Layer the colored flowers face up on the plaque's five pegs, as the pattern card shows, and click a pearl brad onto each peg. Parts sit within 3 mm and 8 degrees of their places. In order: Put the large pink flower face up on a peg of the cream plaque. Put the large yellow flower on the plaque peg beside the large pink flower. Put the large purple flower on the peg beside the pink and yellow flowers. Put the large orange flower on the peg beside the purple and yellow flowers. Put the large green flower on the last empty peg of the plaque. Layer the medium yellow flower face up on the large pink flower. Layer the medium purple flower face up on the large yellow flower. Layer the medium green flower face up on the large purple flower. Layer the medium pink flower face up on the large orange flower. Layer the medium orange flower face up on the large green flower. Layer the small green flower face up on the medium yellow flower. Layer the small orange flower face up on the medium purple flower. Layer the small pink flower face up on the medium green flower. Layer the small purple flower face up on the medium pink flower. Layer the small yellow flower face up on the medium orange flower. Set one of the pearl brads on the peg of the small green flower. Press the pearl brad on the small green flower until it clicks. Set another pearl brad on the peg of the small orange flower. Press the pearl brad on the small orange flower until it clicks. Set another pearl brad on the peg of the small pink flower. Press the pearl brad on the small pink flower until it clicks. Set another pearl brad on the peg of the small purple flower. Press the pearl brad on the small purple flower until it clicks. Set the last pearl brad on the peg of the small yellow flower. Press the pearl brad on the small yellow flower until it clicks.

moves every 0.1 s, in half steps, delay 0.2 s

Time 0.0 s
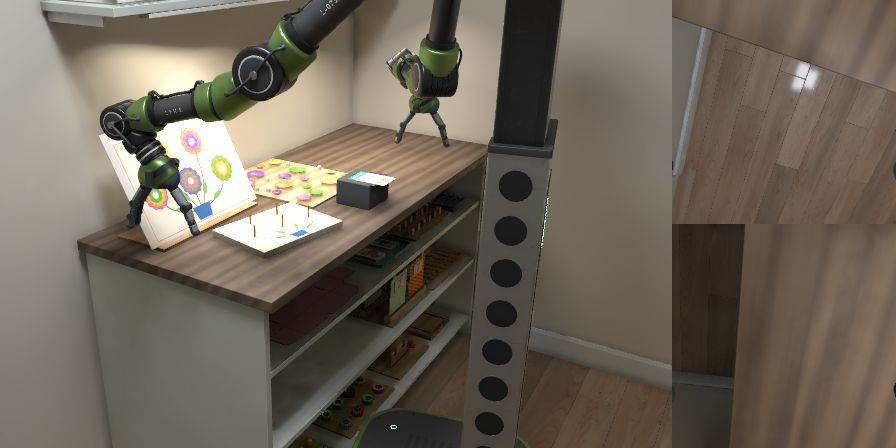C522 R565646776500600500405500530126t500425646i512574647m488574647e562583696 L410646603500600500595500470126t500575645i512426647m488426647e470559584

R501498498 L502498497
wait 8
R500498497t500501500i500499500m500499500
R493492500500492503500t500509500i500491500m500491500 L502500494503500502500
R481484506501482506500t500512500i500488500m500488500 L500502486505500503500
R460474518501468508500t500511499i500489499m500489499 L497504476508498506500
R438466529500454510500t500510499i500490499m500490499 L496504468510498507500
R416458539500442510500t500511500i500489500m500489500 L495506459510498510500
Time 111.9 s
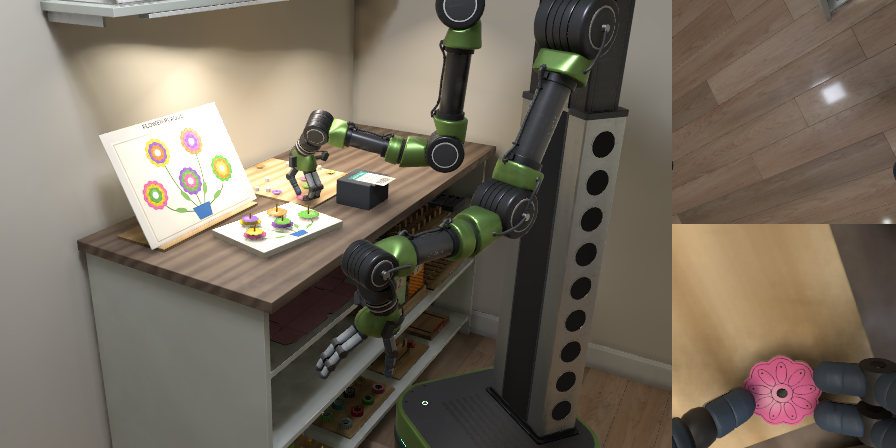C522 R477679734500600500566500425030t500476630i512524631m488523631e574634709 L514691536466594499585531542126t500575645i512426647m488426647e586626582

Rt500504498i500496499m500497499
hold
hold
R502482499
R499460498
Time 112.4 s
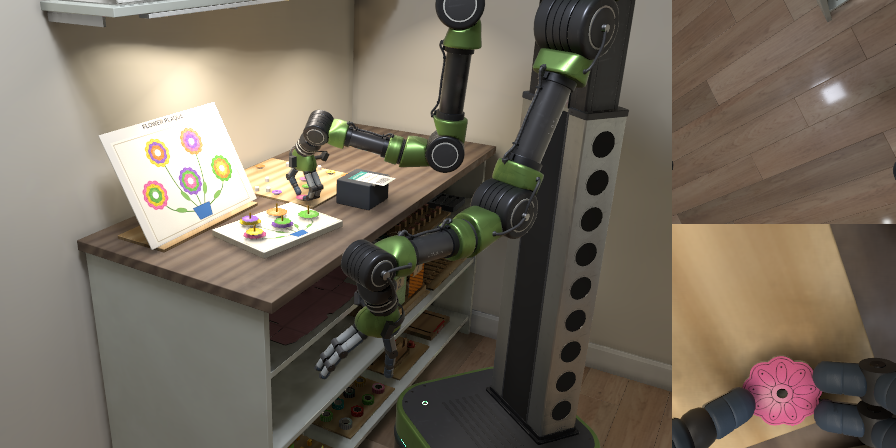C522 R477679734500600500566500425030t500476629i512523631m488523631e574634709 L514691536466594499585531542126t500575645i512426647m488426647e586626582

R493432481500498500500
R484416459501496502500
R473414425501492502500
R461422397501488502500
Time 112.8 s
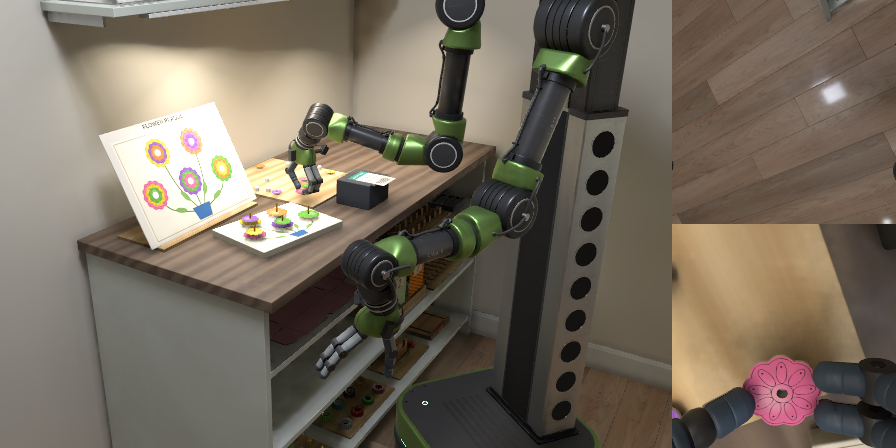C522 R476670731500600501566501425030t500476629i512523631m488523631e572634709 L514691536466594499585531542126t500575645i512426647m488426647e586626582

R451440377501486502500
R445458368501484502500
R444478374501484502500
R449492390501484502500
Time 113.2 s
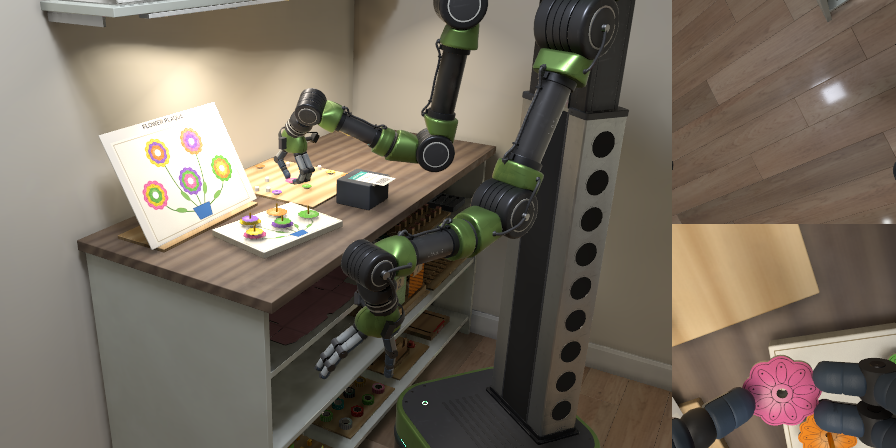C522 R468659712498600502572502430030t500476629i512523631m488523631e563633707 L514691536466594499585531542126t500575645i512426647m488426647e586626582

R458504416501486502500
R469510442501488502500
R483510467
hold
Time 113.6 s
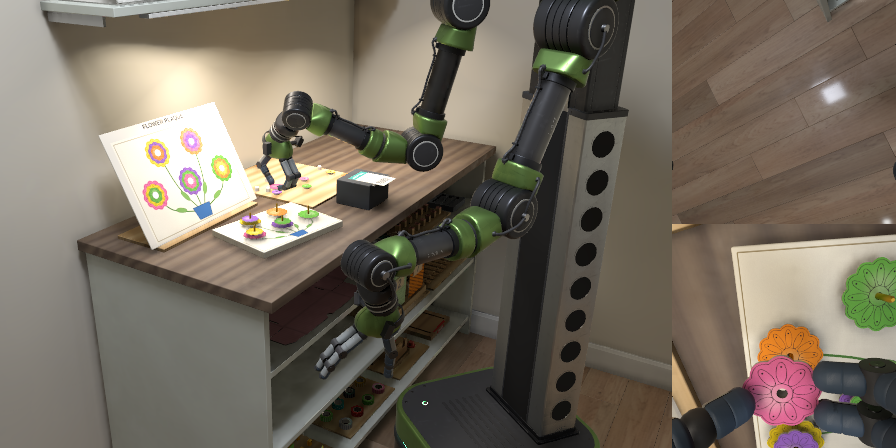C522 R460659697498600503577504437030t500476629i512523631m488523631e555631703 L514691536466594499585531542126t500575645i512426647m488426647e586626582

hold
hold
R501498502
hold
hold
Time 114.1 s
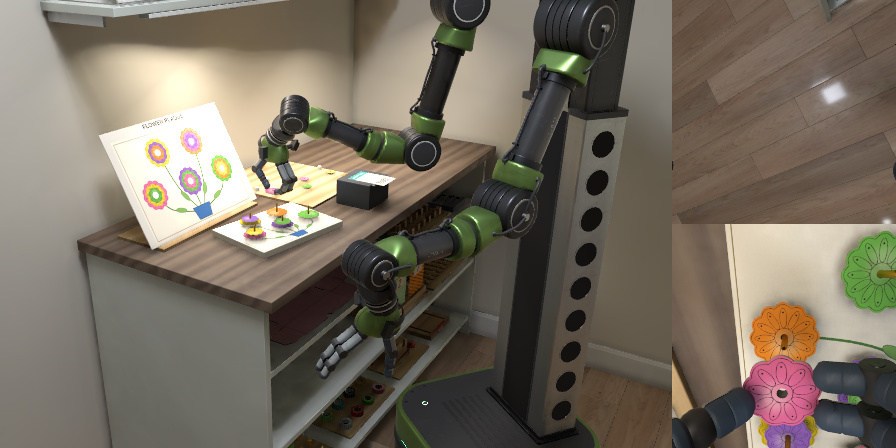C522 R459660695497600502578504438030t500476629i512523631m488523631e555631703 L514691536466594499585531542126t500575645i512426647m488426647e586626582

R506512507
R512524513
R514532515
R513528511
R508522506
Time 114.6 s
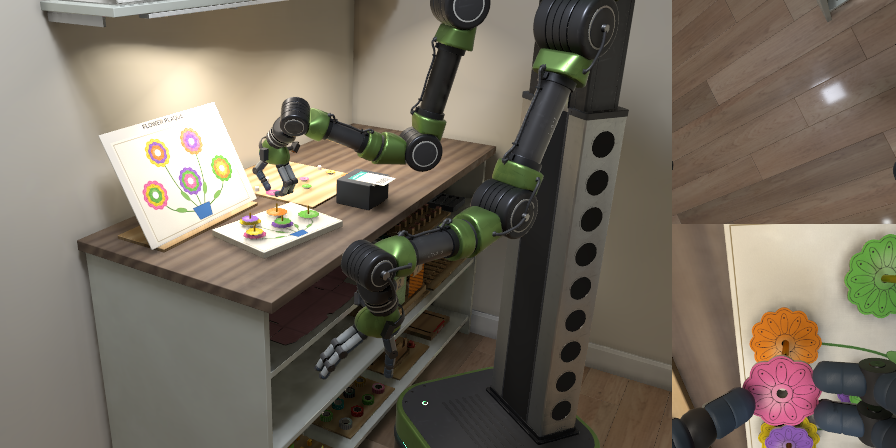C522 R460663696497600502578504438030t500476629i512523631m488523631e557632704 L514691536466594499585531542126t500575645i512426647m488426647e586626582

R503520503
R501518502
R501518502
R502524501
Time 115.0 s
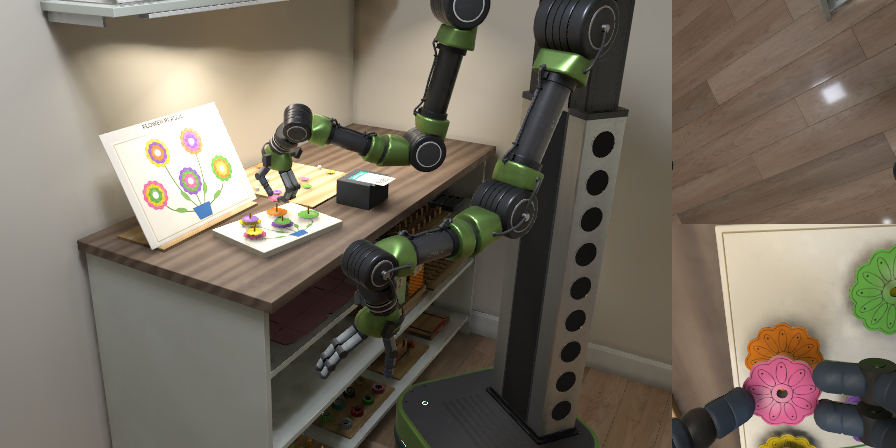C522 R461667697497600502578504438030t500476629i512523631m488523631e558632704 L514691536466594499585531542126t500575645i512426647m488426647e586626582

R502530501
R502532501
R502528501
R502518501500500500500
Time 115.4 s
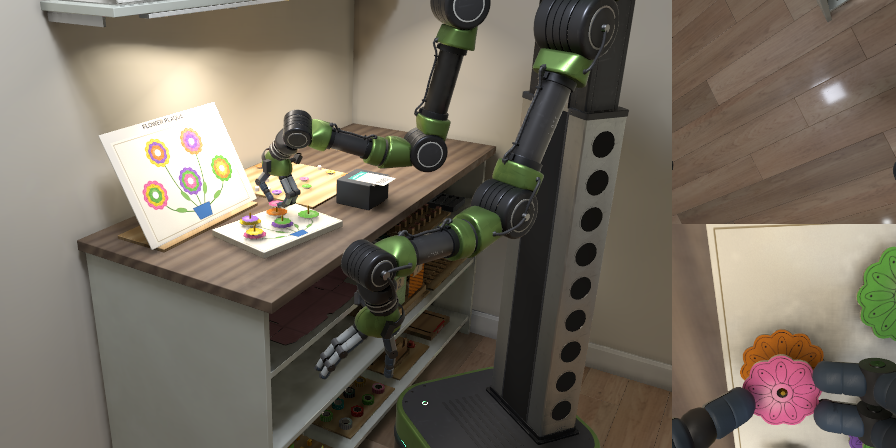C522 R461671697497600502578504438030t500476629i512523631m488523631e559632704 L514691536466594499585531542126t500575645i512426647m488426647e586626582

hold
hold
hold
R500496500t500503499i500497499
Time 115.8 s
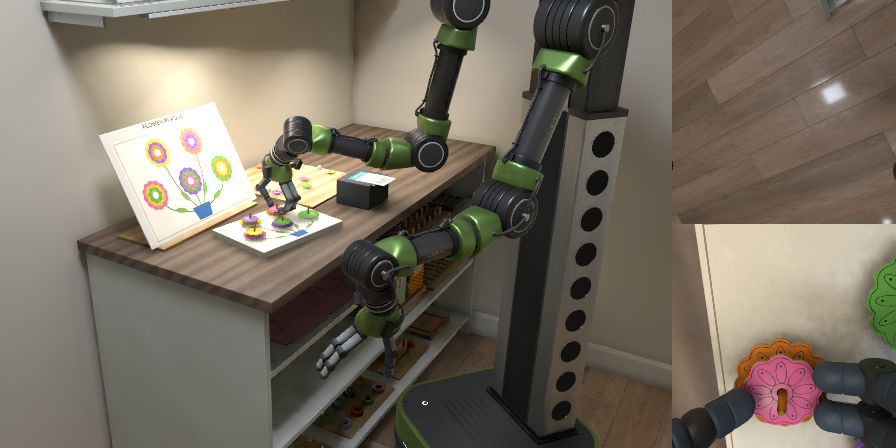C522 R461674697497600502578504438030t500476629i512523631m488523631e560632704 L514691536466594499585531542126t500575645i512426647m488426647e586626582

Rt500501500i500499500m500499500
R500492500t500499500i500501500m500501500
R502488499t500498500i500503500m500503500
R502470501t500496500i500504500m500504500
R504454507t500495500i500505500m500505500
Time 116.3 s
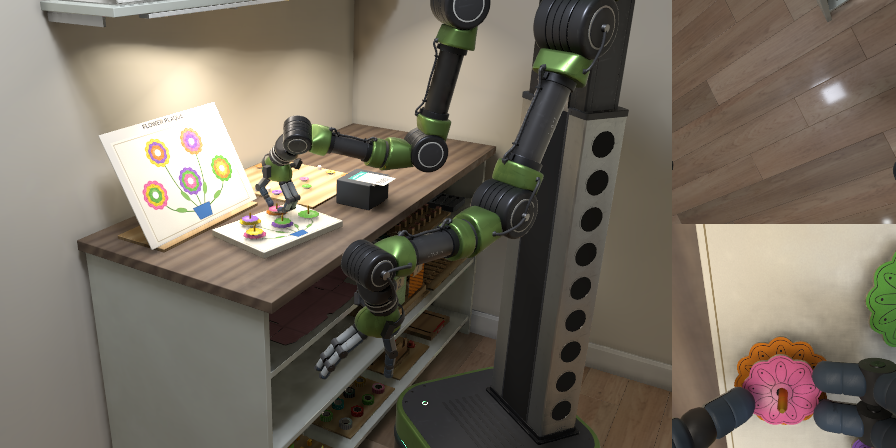C522 R461673697497600502578503438031t500476629i512524631m488523631e560632704 L514691536466594499585531542126t500575645i512426647m488426647e586626582

R510442537500506500500
R520442571499514498500
R533450611498518499500
R544458637498520499500
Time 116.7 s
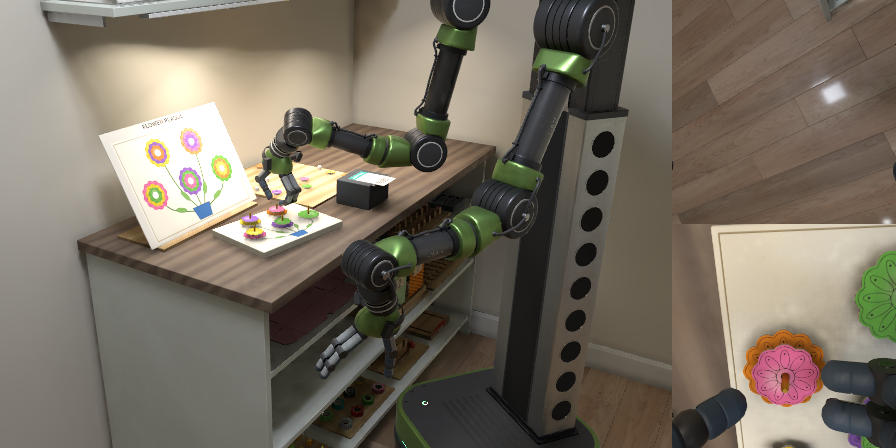C522 R462666699497600502577504437040t500471629i512528631m488528631e559632705 L514691536466594499585531542126t500575645i512426647m488426647e586626582

R554468651499518498500
R561476653499518498500
R567484652502518499500
R573490650502518499500
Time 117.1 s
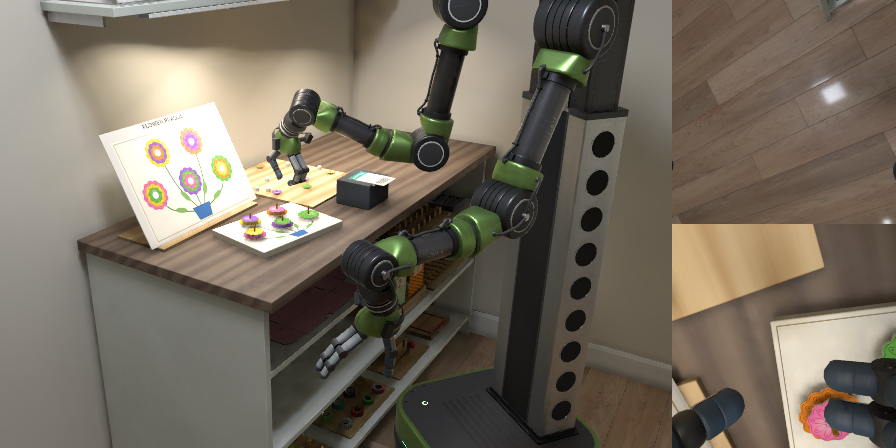C522 R469659722498600501570502429041t500471629i512529631m488528631e564633709 L514691536466594499585531542126t500575645i512426647m488426647e586626582

R577496649502516499500
R582502645499516498500
R585510642499516498500
R590520639500516500500
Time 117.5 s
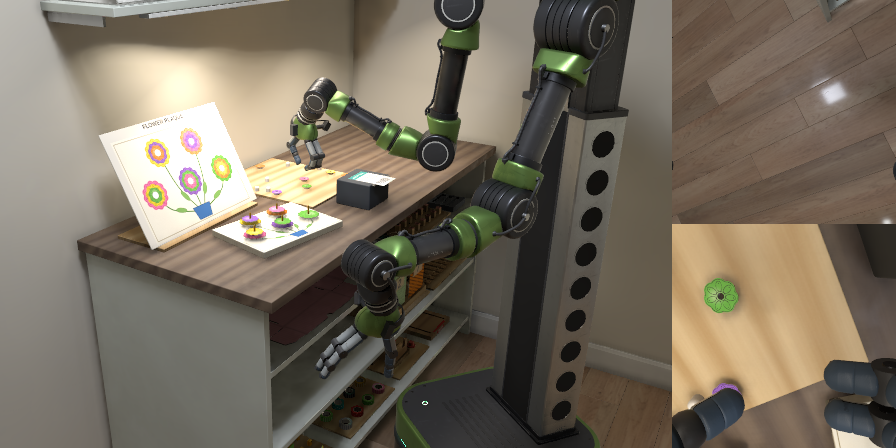C522 R480658747499600501563501422041t500471629i512529631m488528631e570634710 L514691536466594499585531542126t500575645i512426647m488426647e586626582

R595530633502516499500
R597540625502514499500
R592550607501514498500
R580558588499512498500
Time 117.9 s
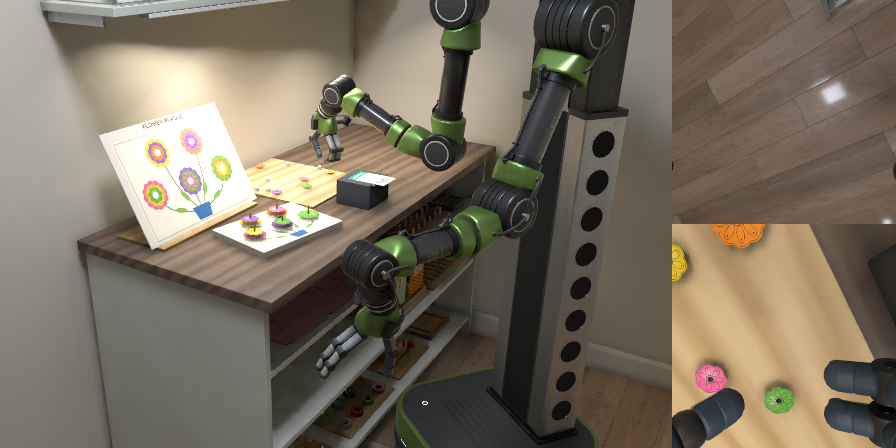C522 R495661770499600500555501417041t500471629i512529631m488528631e574634710 L514691536466594499585531542126t500575645i512426647m488426647e586626582

R558558559499510498500
R537552535500508500500
R519534516
hold
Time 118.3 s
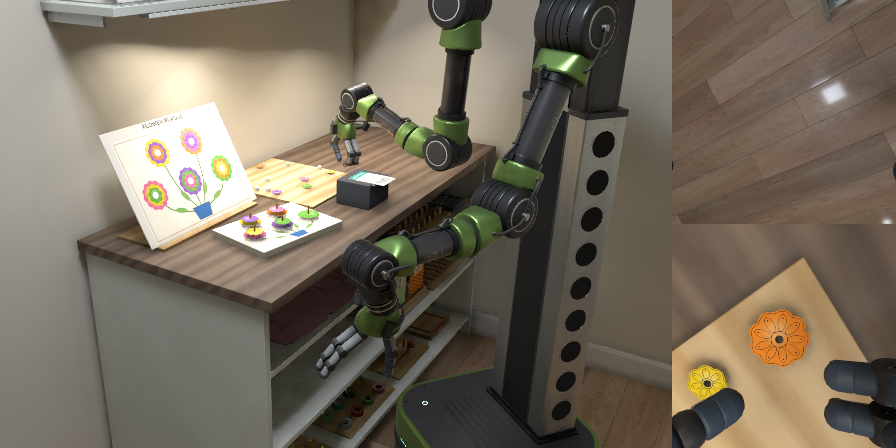C522 R507671784500600499549499413041t500471629i512529631m488528631e576634709 L514691537466594499585531542126t500575645i512426647m488426647e586626582

hold
hold
hold
R504516499
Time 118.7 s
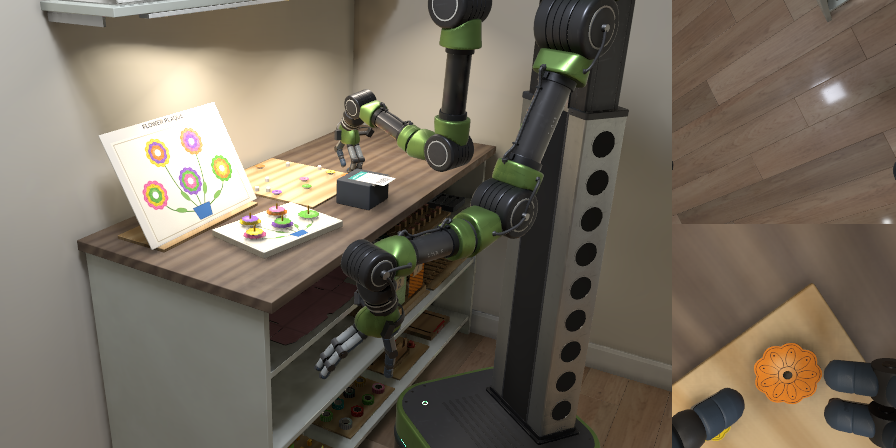C522 R509674785500600500548500412041t500471629i512529631m488528631e576634708 L514691536466594499585531542126t500575645i512426647m488426647e586626582

R503530497
R505534496
R502522499
R502512499
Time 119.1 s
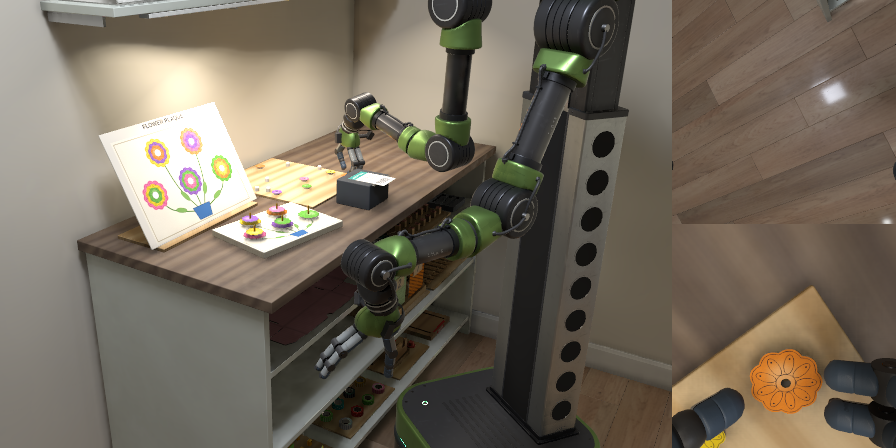C522 R509678784500600500548500412041t500471629i512529631m488528631e577634708 L514691536466594499585531542126t500575645i512426647m488426647e586626582

hold
hold
hold
Rt500504500i500495500m500495500
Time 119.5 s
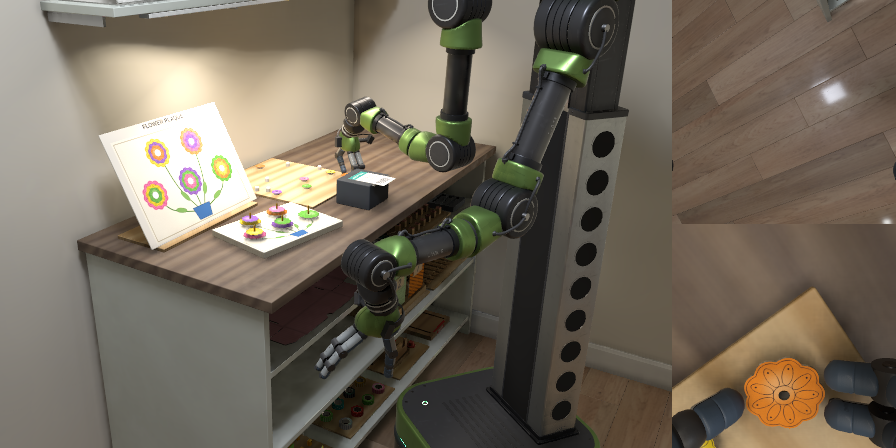C522 R509679784500600500548500412041t500471629i512529631m488528631e577634707 L514691536466594499585531542126t500575645i512426647m488426647e586626582

Rt500505500
Rt500505500i500495500m500495500
Rt500505500i500495500m500494500
Rt500501500i500499500m500499500
Rt500502499i500498499m500499499
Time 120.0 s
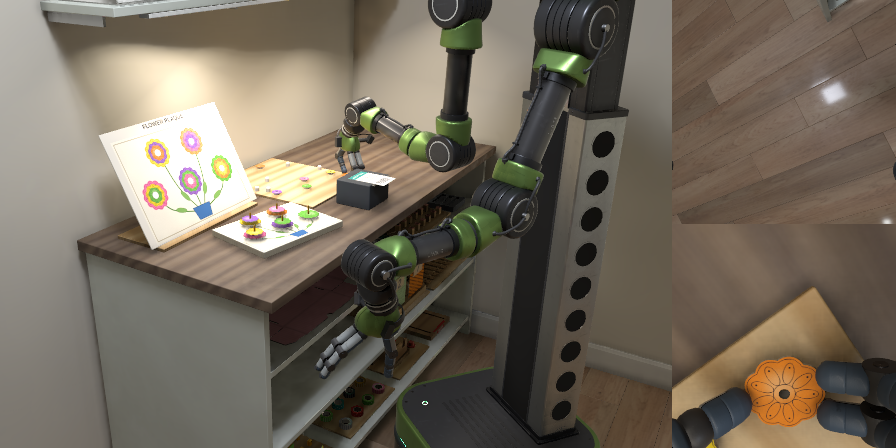C522 R509679784500600500548500412031t500476629i512524631m488523631e577634707 L514691536466594499585531542126t500575645i512426647m488426647e586626582

Rt500502498m500499498
Rt500504498i500496498m500496498
Rt500505499
Ri500496499
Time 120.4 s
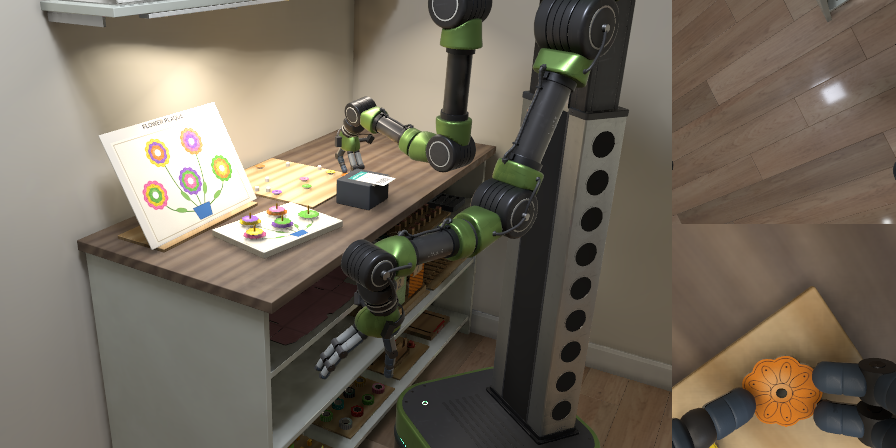C522 R509679784500600500548500412029t500477628i512523630m488522630e577634707 L514691536466594499585531542126t500575645i512426647m488426647e586626582

Rt500504499
hold
hold
R500482500
R494464493
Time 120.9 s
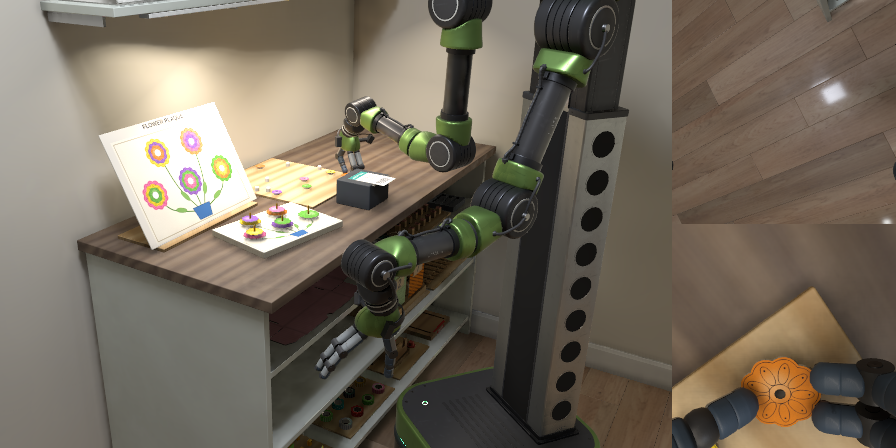C522 R509679784500600500548500412027t500478629i512522630m488521630e577634707 L514691536466594499585531542126t500575645i512426647m488426647e586626582

R472444475502500499500
R451438451502502499500
R429438422
R418444400501504502500
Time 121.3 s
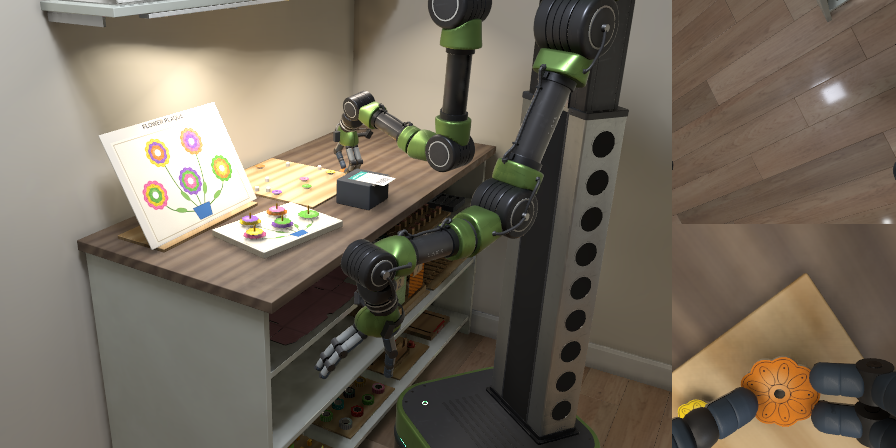C522 R505672781500600501548501412027t500478629i512521630m488521630e576634708 L514691537466594498585531542126t500575645i512426647m488426647e586626582

R415452382501504502500
R421460372501504502500
R429466364500504500500
R438472359500504500500
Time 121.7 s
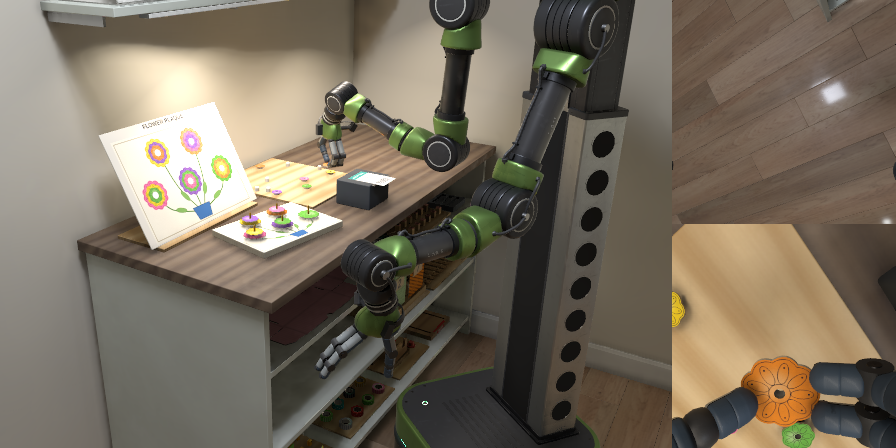C522 R492663763500600502546502411027t500478629i512521630m488521630e574634709 L514691536466594498585531542126t500575645i512426647m488426647e586626582

R447476355500504500500
R454480351499504502500
R464484348499504502500
R474490345498506501500
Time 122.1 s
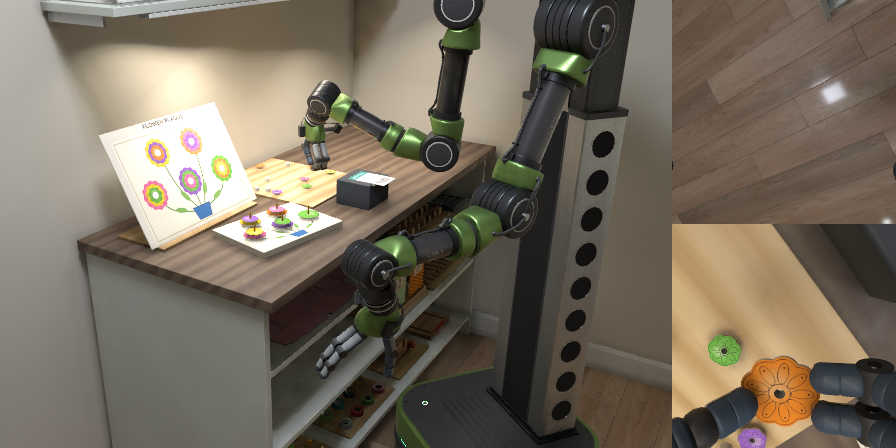C522 R482659739500600503544503410027t500478629i512521630m488521630e570634709 L514691536466594498585531542126t500575645i512426647m488426647e586626582

R484494345500506500500
R493498346
R502504356500504500500
R509506375500504500500
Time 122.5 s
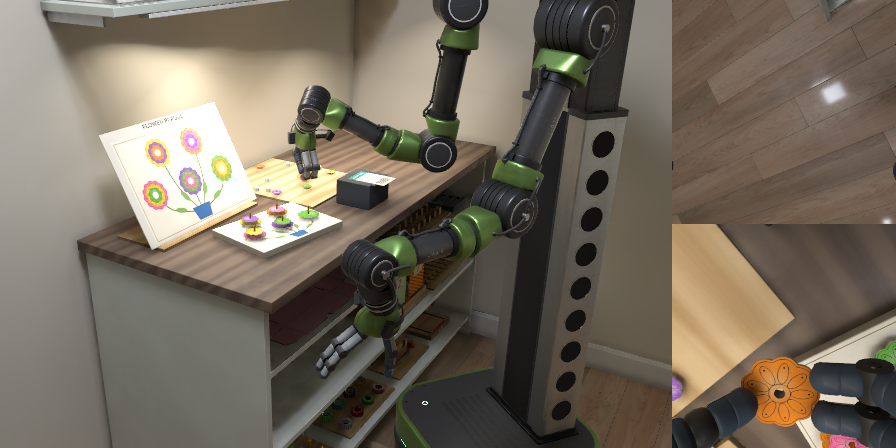C522 R478658713499600504541504409027t500478629i512521630m488521630e566633707 L514691536466594498585531542126t500575645i512426647m488426647e586626582

R511510404
R512512432498504501500
R508510462
hold
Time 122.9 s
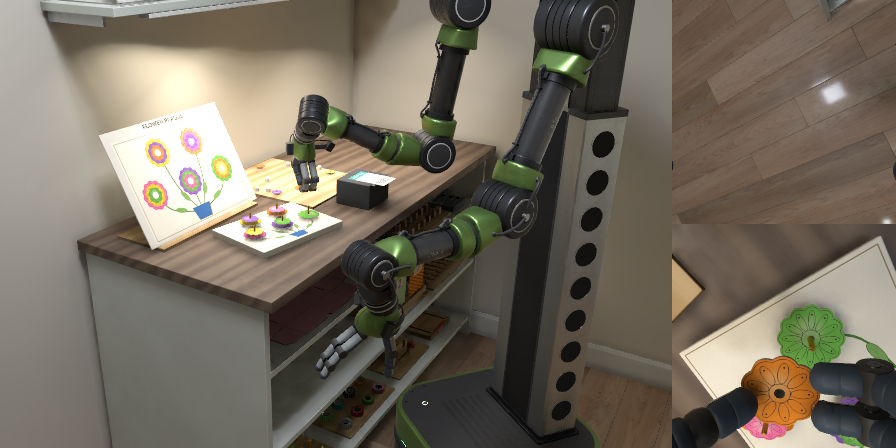C522 R479659695499600504539504408027t500478629i512521630m488521630e564633704 L514691536466594499585531542126t500575645i512426647m488426647e586626582

R503500495
R502500499500500500500
hold
hold
hold
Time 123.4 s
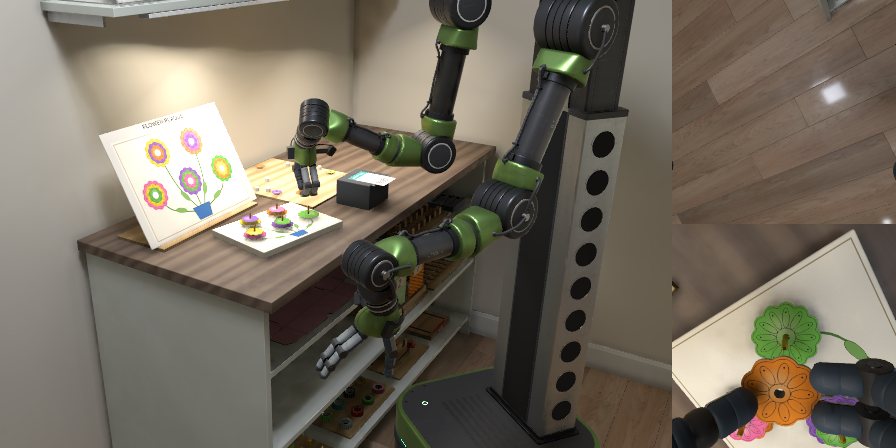C522 R480660693499600504538504408027t500478629i512521630m488521630e564633703 L514691536466594499585531542126t500575645i512426647m488426647e586626582

R509512504
R518524505502500501500
R521530507505500503500
R518526503507500502500
R509520502505500503500
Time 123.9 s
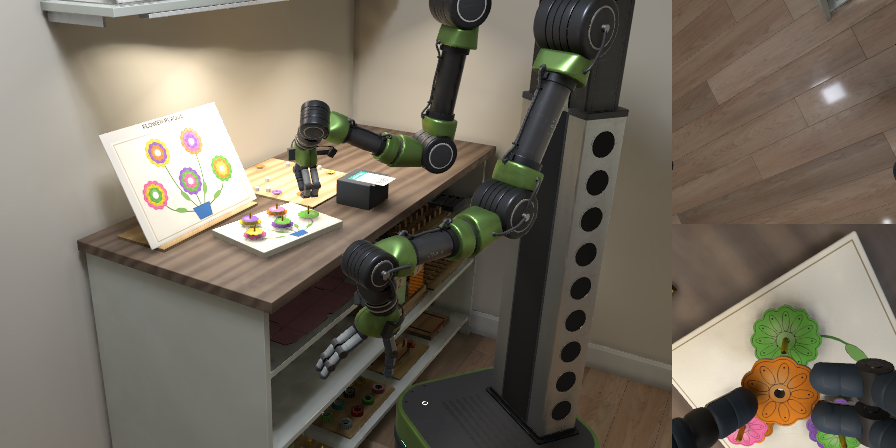C522 R481663693498600505538505408027t500478629i512521630m488521630e567633704 L514691536466594499585531542126t500575645i512426647m488426647e586626582

R504520501
R502518501
R502518501
R502524501
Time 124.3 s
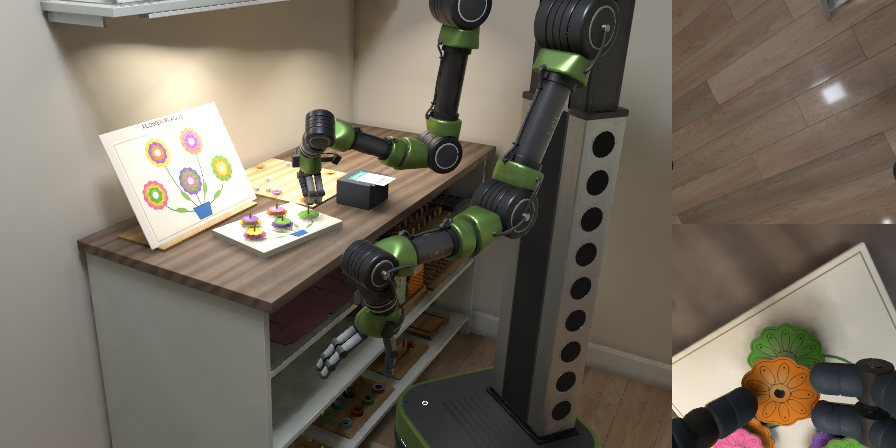C522 R483666693497600507538508408027t500478629i512522630m488521630e569634705 L514691536466594499585531542126t500575645i512426647m488426647e586626582

R502530501
R502532501
R501526502
R501518502
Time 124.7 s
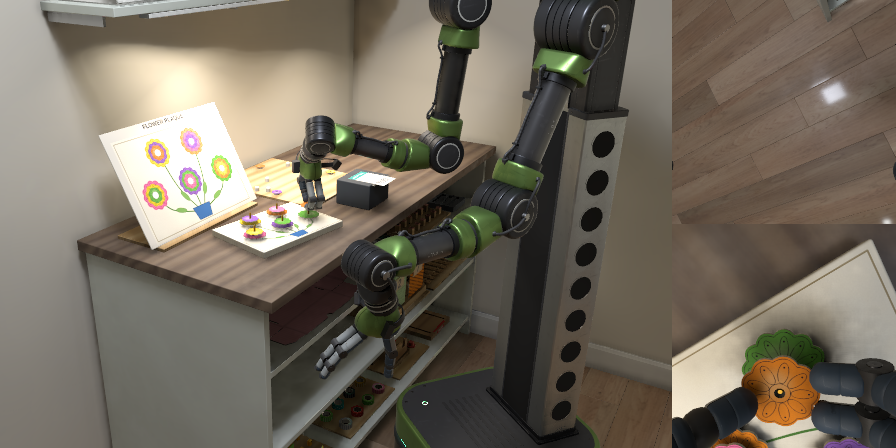C522 R483671693497600507538508408027t500478629i512522630m488521630e570634706 L514691536466594499585531542126t500575645i512426647m488426647e586626582

hold
hold
hold
hold
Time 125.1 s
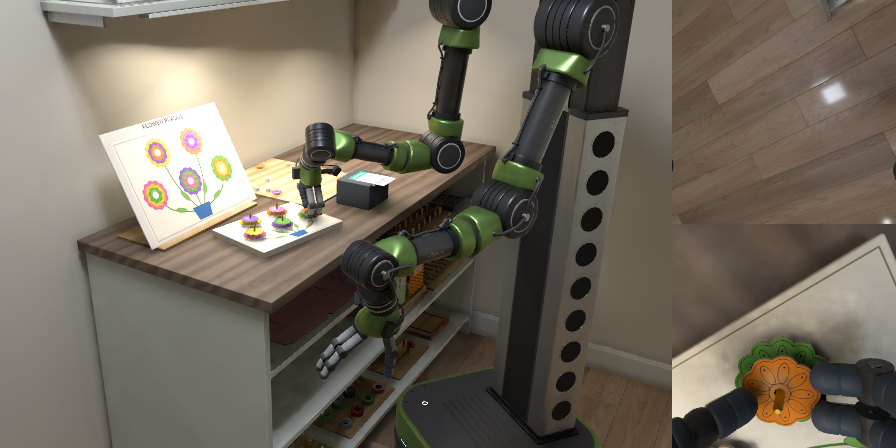C522 R483674693497600507538508408027t500478629i512522630m488521630e570634706 L514691536466594499585531542126t500575645i512426647m488426647e586626582

R502498501t500501499i500499500m500499500
R502496501t500498500i500502500m500502500
R502492501t500494501i500505501m500506501
R501488502t500493501i500506501m500507501
R500474500
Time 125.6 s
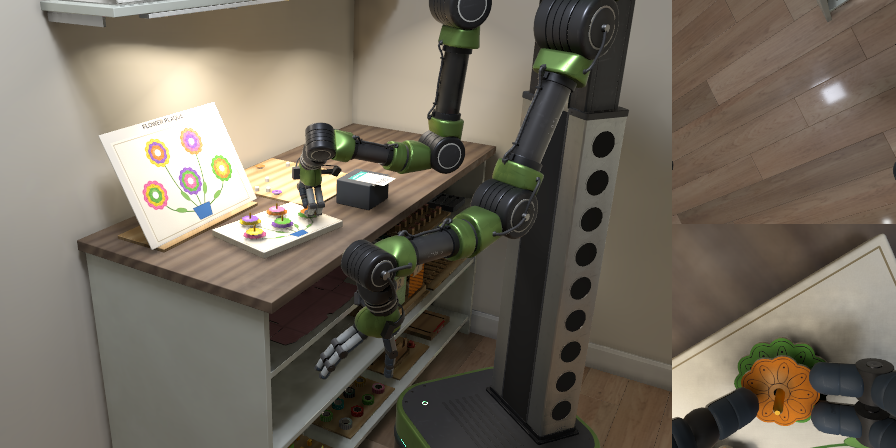C522 R483674693497600507538508408028t500477629i512522630m488522630e570634706 L514691536466594499585531542126t500575645i512426647m488426647e586626582

R501458504i500503500
R499442525498500499500m500501500
R495434555498498499500
R491440594498498499500
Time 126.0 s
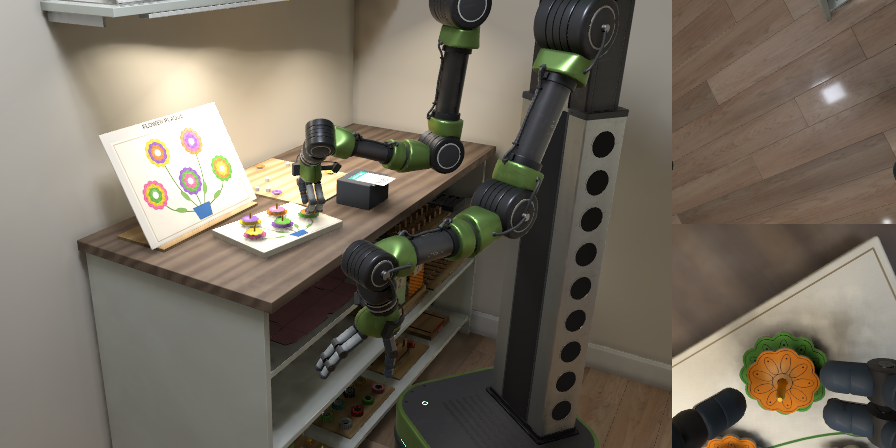C522 R483669694497600507538508408040t500471629i512528631m488528631e569634705 L514691536466594499585531542126t500575645i512426647m488426647e586626582

R488452622498498499500
R489472640498498499500
R489488646498498499500
R491506648
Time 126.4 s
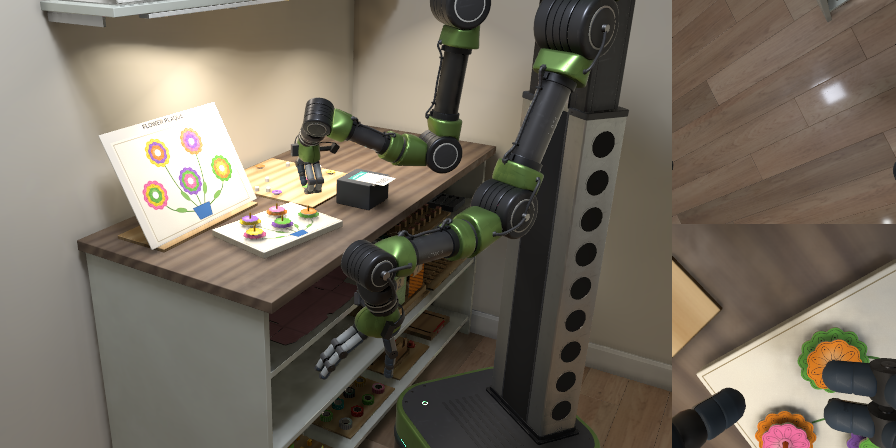C522 R481660709498600505539505408040t500471629i512528631m488528631e569634707 L514691536466594499585531542126t500575645i512426647m488426647e586626582

R493520647500498500500
R495536645500498500500
R495546638500496500500
R497554623
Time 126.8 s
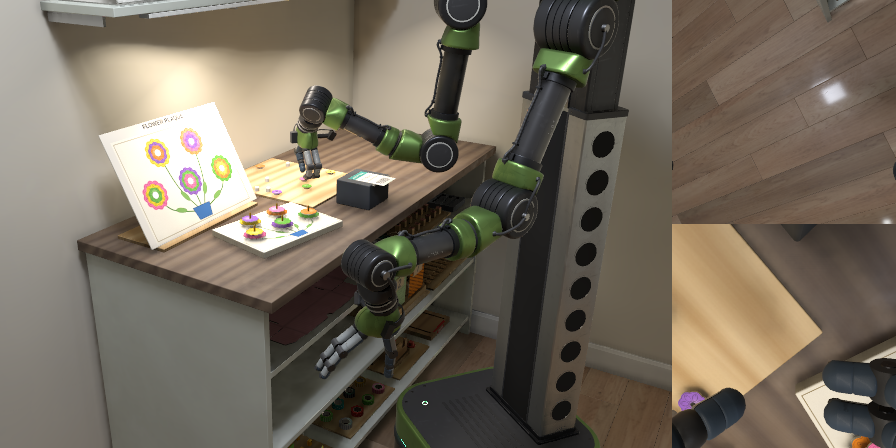C522 R479661733499600503540504409040t500471629i512528631m488528631e568634709 L514691536466594499585531542126t500575645i512426647m488426647e586626582

R498556606498498501500
R499552579
R500542554
R502526529
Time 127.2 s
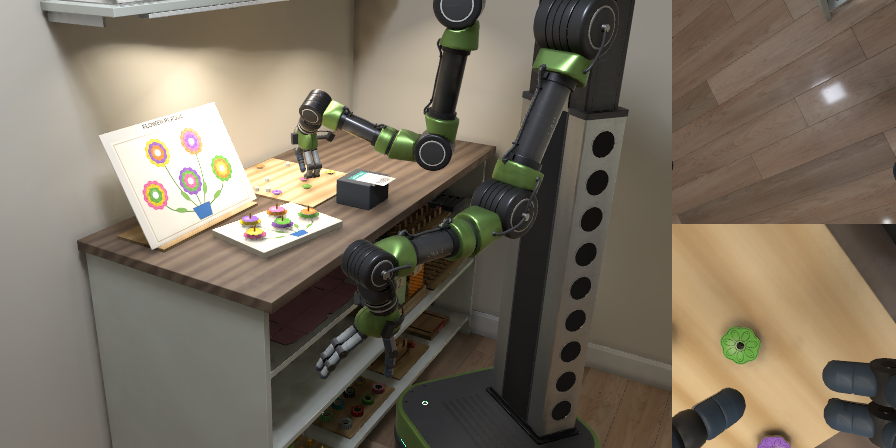C522 R478669753499600502542502409040t500471629i512528631m488528631e566633712 L514691536466594499585531542126t500575645i512426647m488426647e586626582

hold
hold
R502500499500500500500
hold
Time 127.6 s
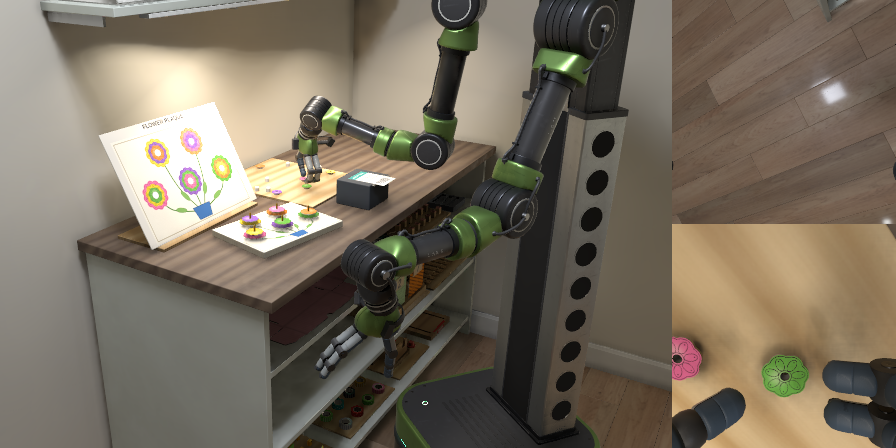C522 R478674758499600502542502409040t500471629i512528631m488528631e566633712 L514691536466594499585531542126t500575645i512426647m488426647e586626582

hold
R500516500t500505500i500495500m500495500
R498530501
R500532500t500502500i500498500m500498500
R500522500t500502499i500498499m500498499
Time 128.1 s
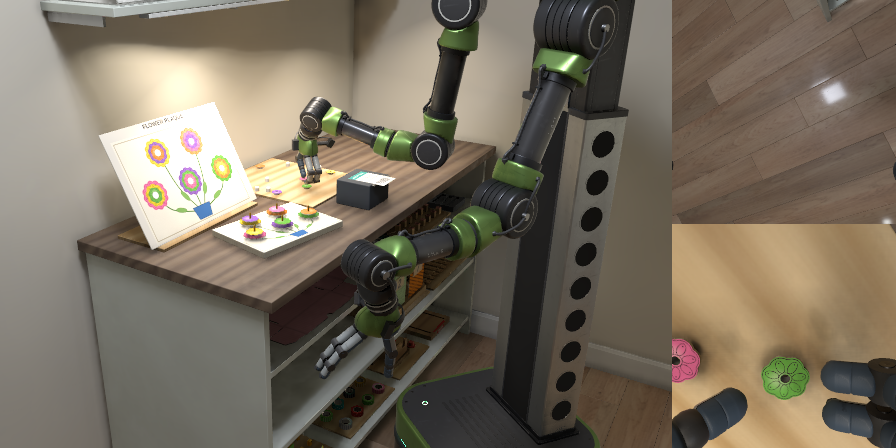C522 R478676758499600502542502409034t500474629i512525631m488525631e566633712 L514691536466594499585531542126t500575645i512426647m488426647e586626582

Rt500501500i500499500m500499500
Rt500503499i500498499m500498499
R502500499t500504498i500497499m500497499
Rt500500501i500499500m500499500
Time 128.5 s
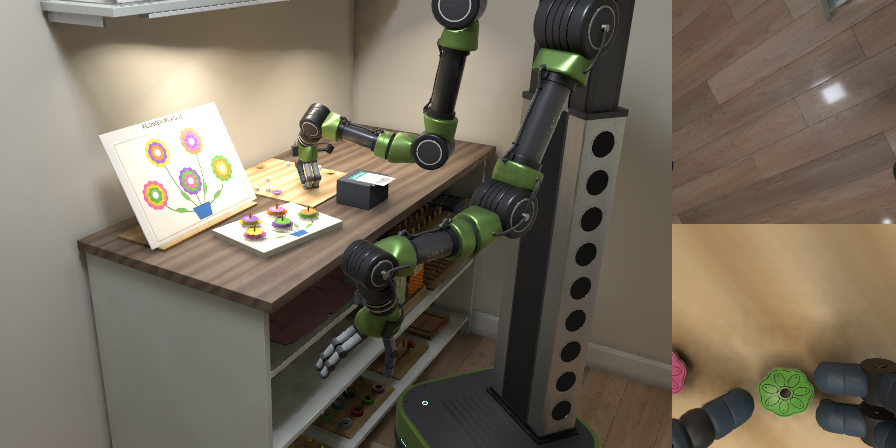C522 R478679758499600502542502409030t500476629i512523630m488523630e566633712 L514691536466594499585531542126t500575645i512426647m488426647e586626582

Rt500499501i500500501
hold
Rt500505500i500492500m500492500
Ri500495500m500495500
Rt500503499i500498499m500499499
Rt500502500i500497500m500497500
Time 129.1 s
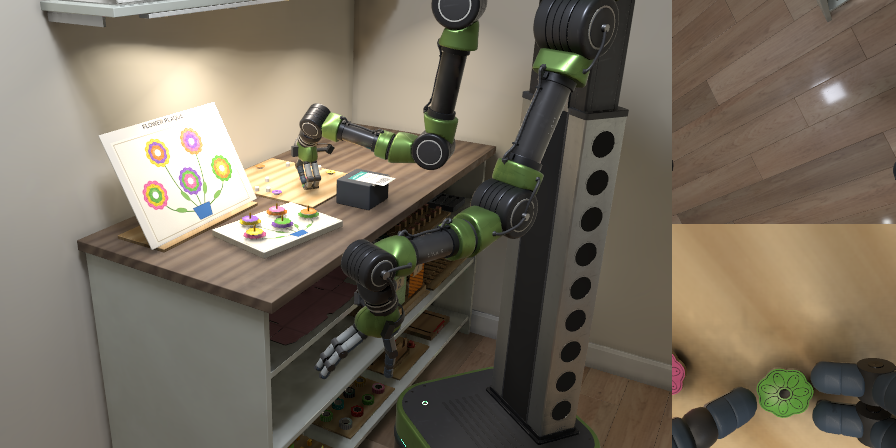C522 R478679758499600502542502409023t500479629i512519631m488519630e566633712 L514691536466594499585531542126t500575645i512426647m488426647e586626582

Rt500499500i500495500m500495500
Rm500496501
Rt500501500i500501500m500501500
Rt500503499i500501499m500501499
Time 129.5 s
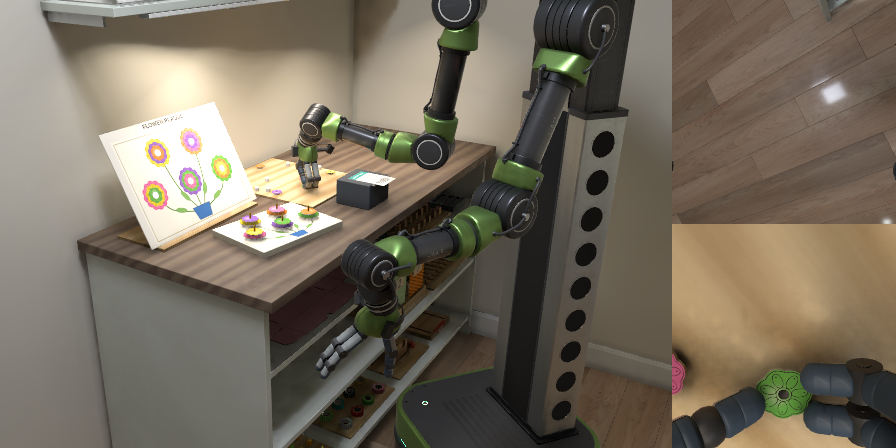C522 R478679758499600502542502409017t500481629i512515630m488515630e566633712 L514691536466594499585531542126t500575645i512426647m488426647e586626582

Rt500504499i500500499m500500499
Rt500504499i500498499m500498499
Ri500497499
hold
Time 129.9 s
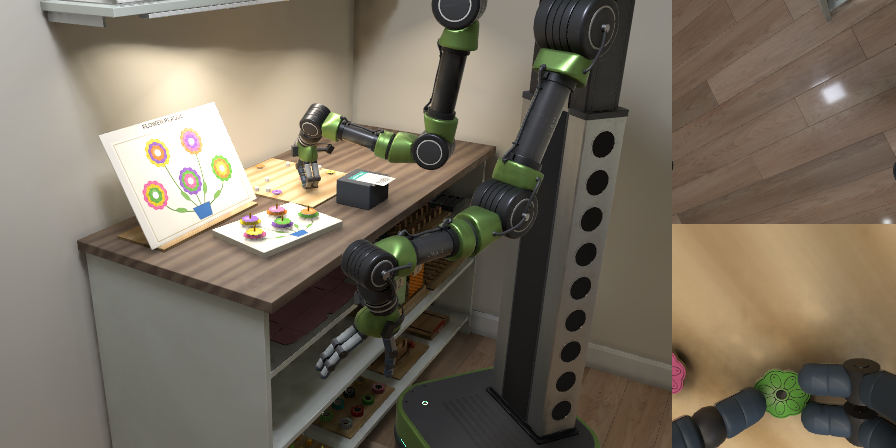C522 R478679758499600502542502409017t500482629i512516630m488516630e566633712 L514691536466594499585531542126t500575645i512426647m488426647e586626582

hold
R501480498500498500500
R499460490500496500500
R490434465502492501500
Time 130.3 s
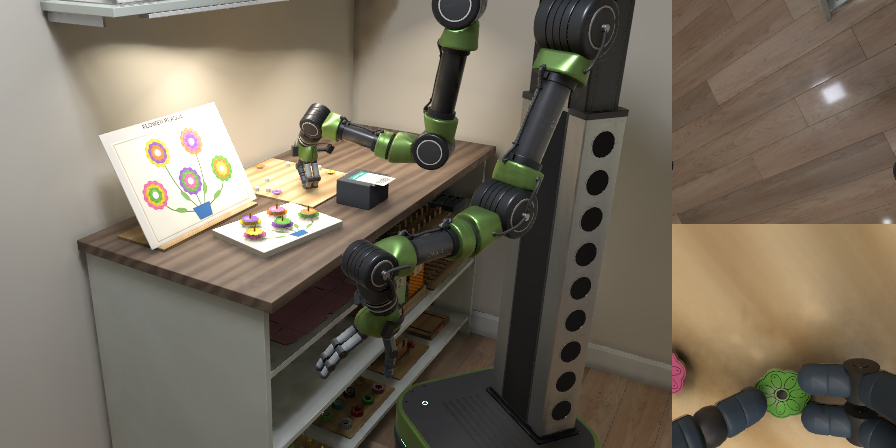C522 R478679758499600502542502409016t500482629i512516630m488516630e566633712 L514691536466594499585531542126t500575645i512426647m488426647e586626582

R482422436502490501500
R472420400502490501500t500503499i500498500m500497500
R466426379502490501500t500501501i500499501m500498501
R473450404500492500500t500500501i500500501m500500501
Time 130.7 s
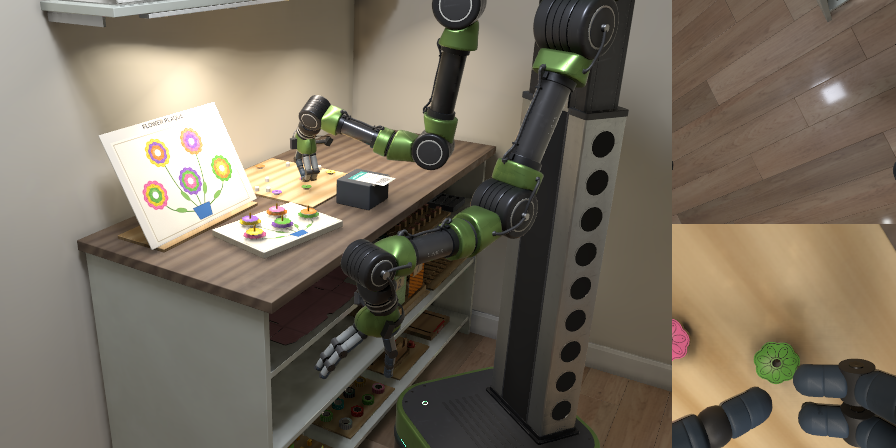C522 R476669752499600503546503411011t500485628i512513629m488514629e565633711 L514691537466594498585531542126t500575645i512426647m488426647e586626582

R487474446t500499502m500500501
Rt500500501m500499500
Rm500499500
Rt500501499i500499500
